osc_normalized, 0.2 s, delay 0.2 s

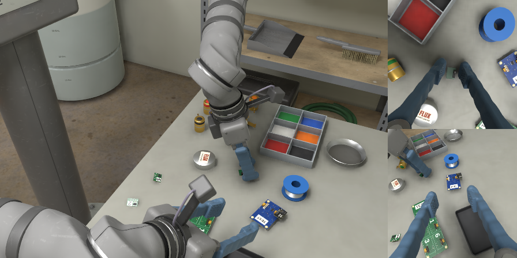R 695 -78 94, 12 84 -53, 99 -14 0, 54. L 624 108 17, 23 19 -96, 65 -76 0, 24. Camera 878 -421 613, -46 61 -65, 80 59 -1

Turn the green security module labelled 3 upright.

[0.000, 0.000, 0.000, 0.000, 0.000, 0.000, 0.14, 0.000, 0.001, 0.045, -0.008, 0.011, 0.001, 0.62]
